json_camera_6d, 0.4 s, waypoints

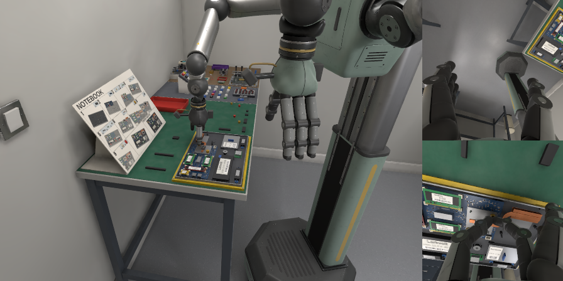R -50 -2 1101, -1 85 52, -10 -52 85, 0, tips 0 -8 145, 23 94 136, 0 6 144, -23 91 138. L 145 -20 534, -1 86 52, -17 -51 84, 126, tips 0 76 145, 23 -74 147, 0 -74 147, -23 -74 147. Base. Camera 620, 0 -85 -52
{"right": {"position": [-0.050, -0.002, 1.101], "rotation": [-0.995, 0.048, -0.090, -0.102, -0.520, 0.848], "gripper": 0.000, "thumb": [0.000, -0.008, 0.145], "index": [0.023, 0.094, 0.136], "middle": [0.000, 0.006, 0.144], "ring": [-0.023, 0.091, 0.138]}, "left": {"position": [0.145, -0.020, 0.534], "rotation": [-0.985, 0.085, -0.150, -0.173, -0.511, 0.842], "gripper": 0.126, "thumb": [0.000, 0.076, 0.145], "index": [0.023, -0.074, 0.147], "middle": [0.000, -0.074, 0.147], "ring": [-0.023, -0.074, 0.147]}, "base": [0.000, 0.000, 0.000]}

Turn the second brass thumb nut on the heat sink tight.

{"right": {"position": [-0.050, 0.005, 1.105], "rotation": [-0.698, -0.370, 0.613, 0.716, -0.366, 0.595], "gripper": 0.000, "thumb": [0.000, -0.004, 0.143], "index": [0.023, 0.091, 0.138], "middle": [0.000, 0.002, 0.144], "ring": [-0.023, 0.091, 0.138]}, "left": {"position": [0.143, -0.020, 0.535], "rotation": [-0.985, 0.087, -0.149, -0.173, -0.510, 0.843], "gripper": 0.126, "thumb": [0.000, 0.076, 0.145], "index": [0.023, -0.074, 0.147], "middle": [0.000, -0.074, 0.147], "ring": [-0.023, -0.074, 0.147]}, "base": [0.000, 0.000, 0.000]}
